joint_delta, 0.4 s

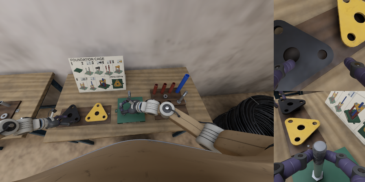R joints 14 7 -46 80 -26 -25 103, 371 70 159, 37 72 -58, 89 -46 1, 13, tips 0 -15 144, 0 14 145. L joints 14 59 -51 68 -29 11 141, 342 443 71, 39 -36 -85, -50 -86 14, 80, tips 0 49 146, 0 -48 147. Torso joints 730. Base. Head -5 57. Camera 84 -3 774, 54 -5 -84, -9 -100 0

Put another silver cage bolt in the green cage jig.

R509500503485485516502487t500526486i500463478 L501499500498500501499501t500500499i500500500 B500500500 E500499
